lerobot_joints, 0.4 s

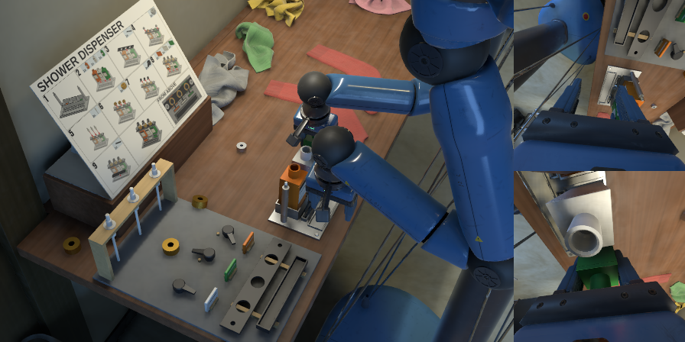R joints -29 -6 104 -14 -104 116, 357 -121 904, 1 -26 -96, 100 1 1, 54. L joints -11 -34 140 15 -101 -74, 220 129 994, 1 -26 -96, 100 1 1, 64. Torso joints 816. Base. Camera -10 925 1910, 32 -63 -71, -89 -46 1
{"right_j1.pos": -29.1, "right_j2.pos": -6.5, "right_j3.pos": 103.8, "right_j4.pos": -13.9, "right_j5.pos": -104.1, "right_j6.pos": 116.1, "right_grip.pos": 57, "left_j1.pos": -11.3, "left_j2.pos": -34.5, "left_j3.pos": 140.0, "left_j4.pos": 15.2, "left_j5.pos": -101.5, "left_j6.pos": -74.4, "left_grip.pos": 68, "t1.pos": 815.8, "forward.pos": 0.0, "left.pos": 0.0, "turn_left.pos": 0.0}

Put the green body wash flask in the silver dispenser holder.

{"right_j1.pos": -28.8, "right_j2.pos": -6.1, "right_j3.pos": 99.2, "right_j4.pos": -13.6, "right_j5.pos": -99.9, "right_j6.pos": 116.8, "right_grip.pos": 47, "left_j1.pos": -11.2, "left_j2.pos": -34.0, "left_j3.pos": 139.8, "left_j4.pos": 15.3, "left_j5.pos": -101.9, "left_j6.pos": -74.4, "left_grip.pos": 68, "t1.pos": 815.6, "forward.pos": -0.1, "left.pos": -0.1, "turn_left.pos": 0.0}
